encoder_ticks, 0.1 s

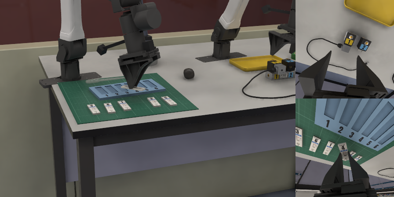R joints 20 1 119 43 88 -16, 340 -203 900, 25 13 -96, -58 81 -4, 19. L joints 0 30 72 83 87 0, 397 294 953, -9 -5 -100, -1 100 -5, 75. Camera 1571 -762 1348, -84 42 -34, 44 90 0
2277,2061,3406,2536,3046,1871,19,2045,2384,2871,2994,3042,2046,75

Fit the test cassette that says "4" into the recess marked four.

2314,2020,3450,2525,3090,1985,9,2045,2384,2871,2994,3042,2046,75
